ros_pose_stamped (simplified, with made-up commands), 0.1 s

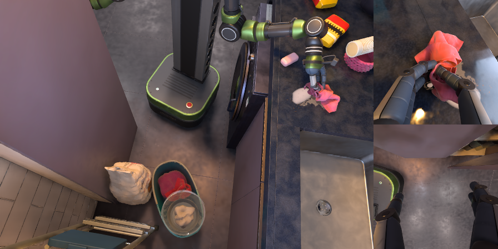R 338 -498 680, 14 -5 -99, 40 -91 11, 126, tips 0 -75 146, 12 74 147, -12 74 147. L 168 729 1004, 18 62 -76, 98 -14 11, 0, tips 0 7 146, 12 -6 147, -12 -6 147. Camera 948 514 1920, -36 -18 -92, -49 87 2
right_pose: {position: {x: 0.3384, y: -0.4982, z: 0.6801}, orientation: {x: 0.975, y: 0.207, z: 0.065, w: 0.042}}
right_gripper: {position: 0.1261}
right_thumb: {thumb_x: 0.0000, thumb_y: -0.0748, thumb_z: 0.1456}
right_index: {index_x: 0.0115, index_y: 0.0736, index_z: 0.1467}
right_middle: {middle_x: -0.0115, middle_y: 0.0736, middle_z: 0.1467}
left_pose: {position: {x: 0.1675, y: 0.7294, z: 1.0041}, orientation: {x: -0.698, y: -0.628, z: -0.292, w: 0.182}}
left_gripper: {position: 0.0000}
left_thumb: {thumb_x: 0.0000, thumb_y: 0.0066, thumb_z: 0.1455}
left_index: {index_x: 0.0115, index_y: -0.0060, index_z: 0.1475}
left_middle: {middle_x: -0.0115, middle_y: -0.0060, middle_z: 0.1474}

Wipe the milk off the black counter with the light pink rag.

right_pose: {position: {x: 0.3382, y: -0.4979, z: 0.6805}, orientation: {x: 0.975, y: 0.207, z: 0.066, w: 0.042}}
left_pose: {position: {x: 0.1609, y: 0.7142, z: 1.0007}, orientation: {x: -0.698, y: -0.629, z: -0.290, w: 0.182}}
left_thumb: {thumb_x: 0.0000, thumb_y: -0.0217, thumb_z: 0.1277}
left_index: {index_x: 0.0115, index_y: 0.0179, index_z: 0.1346}
left_middle: {middle_x: -0.0115, middle_y: 0.0178, middle_z: 0.1340}
